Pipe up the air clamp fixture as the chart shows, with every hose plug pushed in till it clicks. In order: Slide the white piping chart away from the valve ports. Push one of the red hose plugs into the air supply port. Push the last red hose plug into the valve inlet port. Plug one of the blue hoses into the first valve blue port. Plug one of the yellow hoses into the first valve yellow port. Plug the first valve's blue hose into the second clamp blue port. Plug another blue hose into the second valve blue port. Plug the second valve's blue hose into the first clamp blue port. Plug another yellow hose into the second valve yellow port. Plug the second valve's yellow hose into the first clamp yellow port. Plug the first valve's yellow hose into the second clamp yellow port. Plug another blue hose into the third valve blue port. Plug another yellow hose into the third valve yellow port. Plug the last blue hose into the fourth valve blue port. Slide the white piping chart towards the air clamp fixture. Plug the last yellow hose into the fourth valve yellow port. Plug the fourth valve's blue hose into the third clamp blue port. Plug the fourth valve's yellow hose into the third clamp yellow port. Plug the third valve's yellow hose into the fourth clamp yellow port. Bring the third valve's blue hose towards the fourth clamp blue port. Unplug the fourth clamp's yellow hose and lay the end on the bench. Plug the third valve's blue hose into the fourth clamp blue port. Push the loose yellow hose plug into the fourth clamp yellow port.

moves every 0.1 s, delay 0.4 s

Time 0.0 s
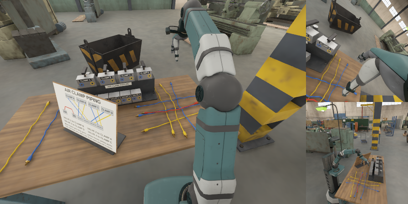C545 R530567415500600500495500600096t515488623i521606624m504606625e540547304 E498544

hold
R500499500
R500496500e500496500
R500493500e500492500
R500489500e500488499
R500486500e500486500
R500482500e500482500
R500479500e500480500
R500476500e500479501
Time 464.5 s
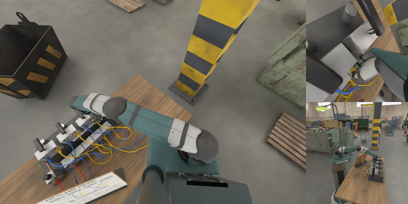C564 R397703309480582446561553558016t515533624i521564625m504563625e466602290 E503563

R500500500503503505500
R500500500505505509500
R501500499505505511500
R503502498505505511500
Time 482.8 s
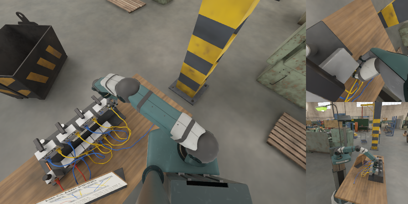C564 R419704337477579443561557555010t512533624i522559625m504557625e477594308 E503563

hold
R504495501t499501500
R509487503500501500500
R519478500500503500500
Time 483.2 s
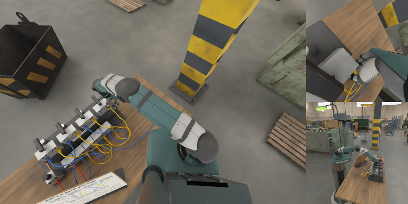C564 R419704337477579443561557555029t516524624i522569625m504568625e477594307 E503563

R532471492500504499500
R545477485500511497500
R555494482500521492500
R559511482499528488500
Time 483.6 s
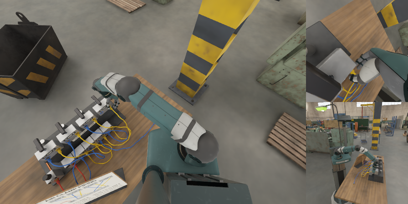C564 R423699338476579444562557554028t515525624i521568625m504568625e479588308 E503563

R558522484500532486500
R555525485501533486500
R555526485501533485500
R554525485501533484500
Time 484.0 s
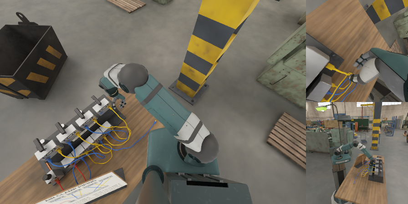C564 R441694333470581450575553540028t515525624i521568625m504568625e487572307 E503563

R552525485502532483500
R550525485503532483500
R550525485503531483500
R549525486503531482500
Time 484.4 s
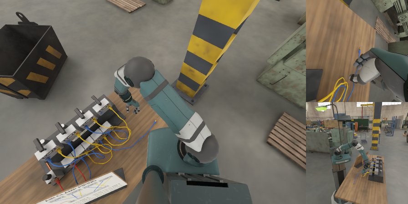C564 R465705328467588466594535500028t515525624i521568625m504568625e490573312 E503563

R547526487503530482500
R538529489502525485500
R527534492502518489500
R515533495501511493500
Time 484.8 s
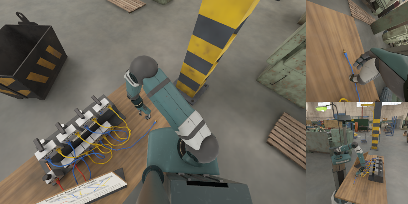C564 R487716324477596484589514457028t515525624i521568625m504568625e494579319 E503563

R506526498
R501516499
R499507499
hold
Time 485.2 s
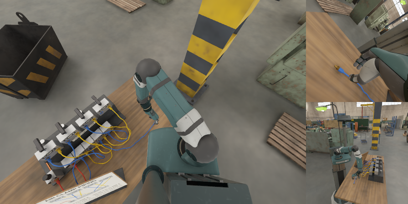C564 R502729320492599492572500431028t515525624i521568625m504568625e495592326 E503563

hold
hold
R500507501
R500514501
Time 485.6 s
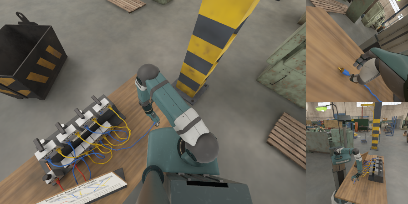C564 R503735320494599492571499429028t515525624i521568625m504568625e495596327 E503563

R500519501
R500521501
R501519500
R500514500
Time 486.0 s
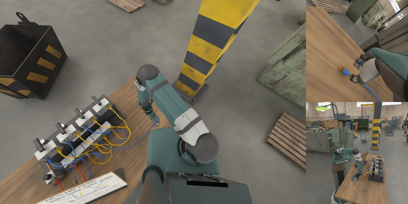C564 R502736320493599492571499429028t515525624i521568625m504568625e494599327 E503563

R500507500
hold
Rt500502500i500498500
Rt501507499i499496499m500498499
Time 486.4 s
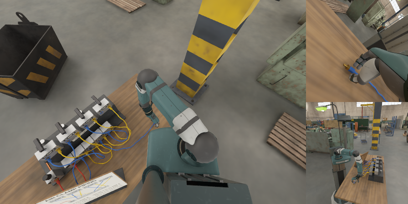C564 R503745320494599492571499429028t515525624i521568625m504568625e494606328 E503563

Rt501512497i499492498m500496499
Rt502519495i499487497m500493498
R500500501t502518494i500488496m500493498
R501491501i500489497m500494499
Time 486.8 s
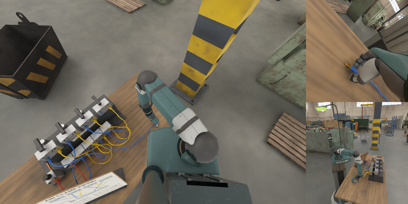C564 R502745320494599492571499429026t515527624i521567625m504568625e494606328 E503563

R503481498t502513496i500488496m500496499
R510471489500500501500t502514495m500496499
R518466477500498502500t502515495i499487496m500496499
R525467465500495505500i499487496m500495499
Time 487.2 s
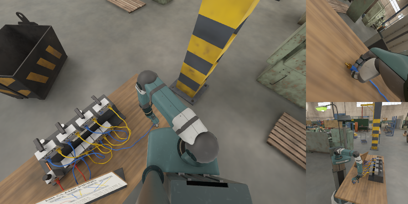C564 R503743320493599492571499429009t516537622i521562624m504561623e494605328 E503563

R525470459500490508500
R510466465500482512500t502516494i499486495m500495498
R492460476500475514500
R480457483500471515500
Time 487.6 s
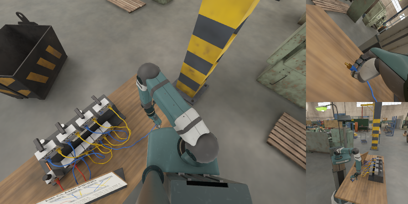C564 R509731312490599492573502431009t516537622i521561624m504560624e496590326 E503563

R476458487500470515500
R474459490500469514500
R471462493500469513500
R460471500499471512500
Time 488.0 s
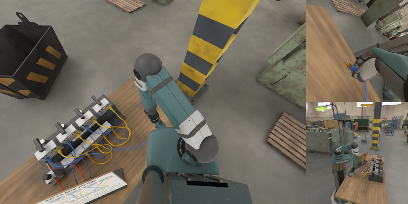C564 R508715300474596487589518458008t516537622i521561625m504559623e495571315 E503563

R449482509499474510500
R442491516499478508500
R440496519499481507500
R440498519499483506500
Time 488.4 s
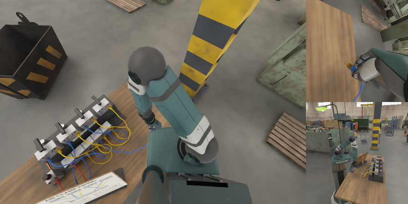C564 R494700296465590473593536499008t516537622i521561625m504559623e496554298 E503563

R440498519499484506500
R440498519500484506500
R440499519500485506500
R440499519500485506500
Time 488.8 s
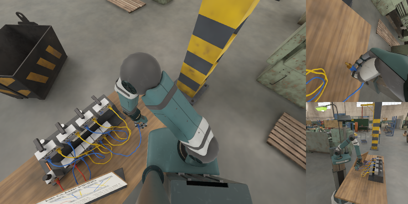C564 R468697301467586462586545526008t516537622i521561625m504559623e491556293 E503563

R440498519500486506500
R442498518500487506500
R445501517501488505500
R457509517501492504500
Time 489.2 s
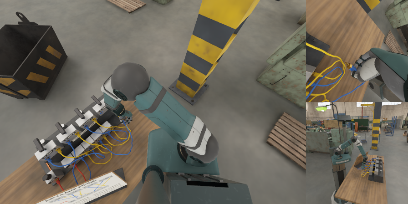C564 R443696308470583454574551543008t516537622i521561625m504559623e484564293 E503563

R470517516
R482519513
R490515509
R497509505
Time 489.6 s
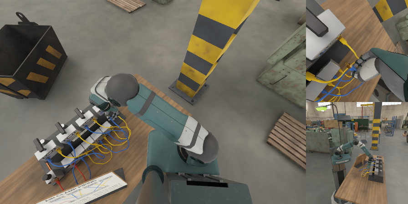C564 R421697314473581449562555555008t516537622i521561625m504559623e477576295 E503563

R500503502500500501500
hold
hold
hold
